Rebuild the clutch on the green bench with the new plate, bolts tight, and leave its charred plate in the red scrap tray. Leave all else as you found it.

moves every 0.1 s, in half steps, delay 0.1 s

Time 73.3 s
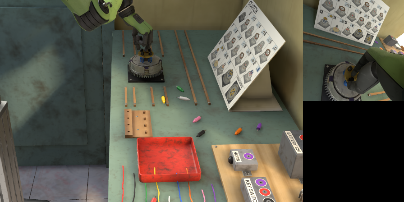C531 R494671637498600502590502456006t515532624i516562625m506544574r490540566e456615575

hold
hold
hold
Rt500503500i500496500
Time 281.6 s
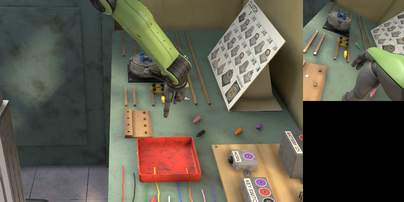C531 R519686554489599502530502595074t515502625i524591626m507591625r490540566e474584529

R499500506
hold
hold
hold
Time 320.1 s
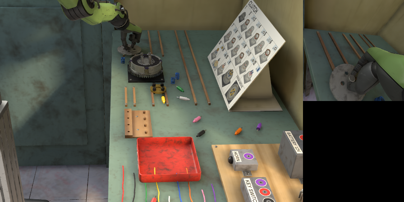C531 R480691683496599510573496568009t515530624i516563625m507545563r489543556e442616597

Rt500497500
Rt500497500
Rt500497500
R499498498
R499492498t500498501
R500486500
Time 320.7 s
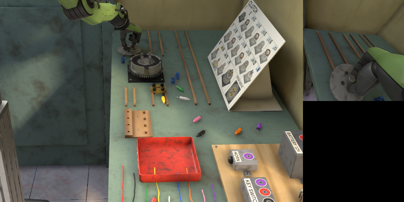C531 R480691683496599510573496568013t515527624i516565625m507545563r489543556e442616597

R500484500t500501501i499501500m500499505r500498504
R500484500500500500500m500498507r500499505
R500482500499500498500i500501500m499499507r501499505
R501484502i500501500m499501504r501499506
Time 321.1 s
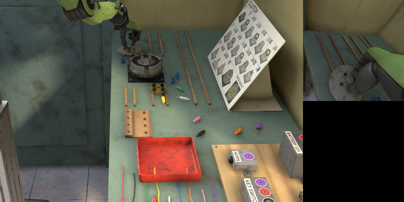C531 R479688683497599510573496568013t515526625i515566625m507544567r489542559e442616595

R500492500m499501503
Rm500500502r500499504
Rm500500502
Rm500500502
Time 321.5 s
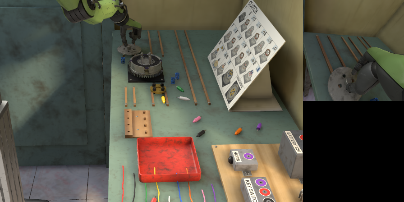C531 R480686683497600509573495568013t515527625i515567626m506544573r490540566e443616594

hold
hold
hold
R499498503
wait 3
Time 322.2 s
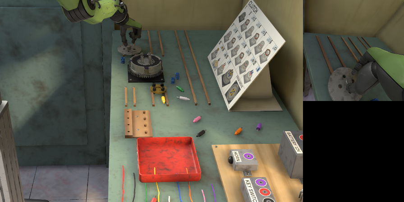C531 R480686683497600509573496568013t515527625i515567626m506544574r490540566e443616594

Rt501499500i500502500
Rt500491501i499511502
Rt500477501i499525501
Rt500467499i500532498
Rt500470497i501526496
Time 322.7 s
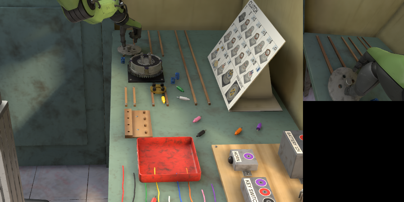C531 R480686683497600509573495568037t515512626i514585627m506544574r490540566e443616594

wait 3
Ri500501500
hold
hold
Rt501501500i500496501
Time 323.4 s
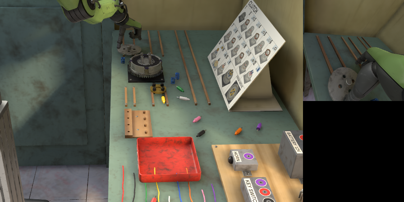C531 R480686683497600509573495568072t515488623i515606624m506544574r490540566e443616594

R500498500t501509502i500488502
R501494497500502500500t500515501i500486501
R503488493500504500500t500514499i500486495
R506482488500506500500t500511494i500488488
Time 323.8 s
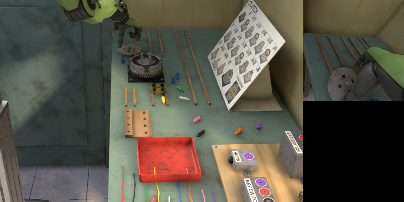C531 R480686683497600509574496567054t515499625i515592625m506544574r490540566e443616594

R515470475499510498500t500511488i501488483
R521458464498514497500t500511485i501490488
R529448451498518497500t501511488i501491494
R533442443498522497500t500505493i500497499
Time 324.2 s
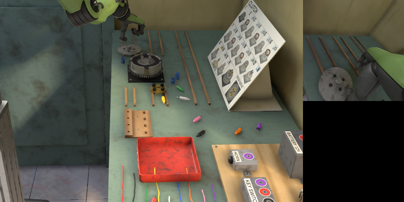C531 R483679677499600509579495561031t516514611i516576608m506544574r490540566e446617588

R539446437497526495500i500497500
R541454430497528495500t500501499i500499500
R545472425494530495500t501505499i501496498m500500499r500500499
R549484420494530495500t501503500i500499500m500500501r500500501
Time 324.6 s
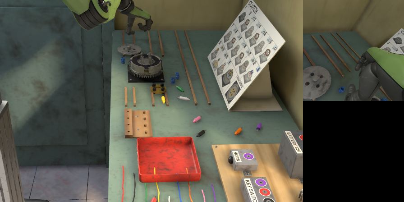C531 R492668664504600507589493546025t516518606i517572608m506544574r490540566e455614577

R551494419494532495500t500503500i500496499m500499500r500500499
R552498418494532495500t500506499i501494498m500500497r500500497
R549502420494532492500t500499500i500499500m501500500r500500501
R545502428495528493500t500499500i499504501m500500501r500500502
